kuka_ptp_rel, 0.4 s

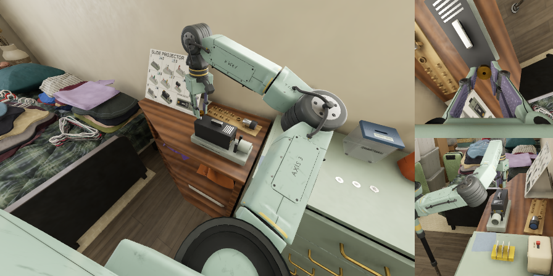R joints 24 107 -72 94 -71 106 -154, 669 216 985, 0 0 -100, -76 65 0, 27. Torso joints 590. Camera 231 27 1321, 65 24 -72, 34 -94 0

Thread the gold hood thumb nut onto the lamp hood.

PTP_REL {A1 0.23, A2 -0.83, A3 -0.67, A4 0.91, A5 -0.74, A6 -0.77, A7 0.21}
GRIP(0.4)
